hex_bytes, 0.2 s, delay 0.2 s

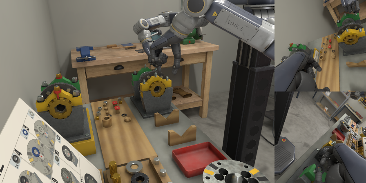R 84 336 1112, 1 100 -1, 49 -2 -87, 9, tips 18 30 107, 18 63 109, 7 44 65, -10 43 57, -22 41 52. L 87 215 689, 0 100 0, 73 -1 -68, 28, tips 15 -17 124, 15 -76 125, 6 -44 74, -10 -40 66, -21 -39 60. Base. Camera 505, -2 39 92, 100 5 0

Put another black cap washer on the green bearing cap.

7EE80D82E800800800FFF800800800800800800800800800800800800800800800800800800800800800B70800800800800800800800800800800800800800800800800800800
